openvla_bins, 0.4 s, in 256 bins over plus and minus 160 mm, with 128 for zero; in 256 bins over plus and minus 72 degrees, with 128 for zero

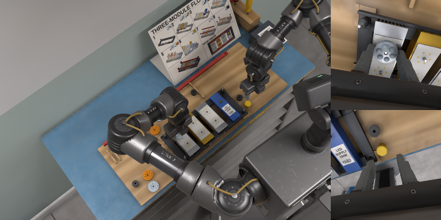R 361 -68 1542, 9 43 90, 85 -51 16, 41. L 57 97 1538, 8 43 90, 77 -59 21, 43. Base. Camera 1499, -9 -43 -90

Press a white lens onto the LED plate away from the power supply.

128 128 128 128 128 128 95 128 127 127 128 128 128 76 128 128 128
